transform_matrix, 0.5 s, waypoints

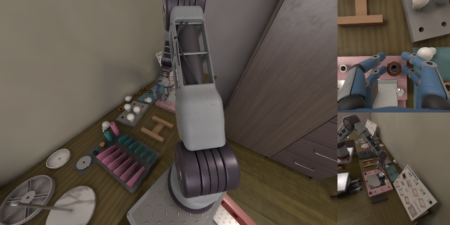R 778 -276 72, -8 38 -92, 98 21 0, 33, tips 18 -25 147, 18 25 147, -18 26 147, -18 -25 147. Base. Camera 296 132 571, 49 -50 -72, -71 -70 0
matrix: -0.194 0.978 -0.081 0.778 0.899 0.210 0.384 -0.276 0.392 0.002 -0.920 0.072; gripper: 0.033; thumb: 0.018 -0.025 0.147; index: 0.018 0.025 0.147; middle: -0.018 0.026 0.147; ring: -0.018 -0.025 0.147
base: 0.000 0.000 0.000

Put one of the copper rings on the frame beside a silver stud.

matrix: -0.194 0.978 -0.082 0.778 0.899 0.210 0.384 -0.278 0.392 0.001 -0.920 0.064; middle: -0.018 0.019 0.145; ring: -0.018 -0.021 0.146
